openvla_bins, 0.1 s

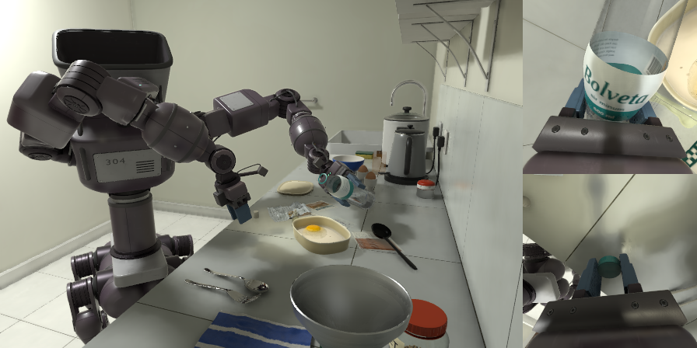R -57 114 1004, 30 88 37, 52 17 -84, 32. L 267 59 1068, 47 59 -66, -56 77 29, 60. Camera 449, -2 -97 -26

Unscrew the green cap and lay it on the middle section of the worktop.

129 136 131 130 133 130 68 135 132 132 133 129 119 154
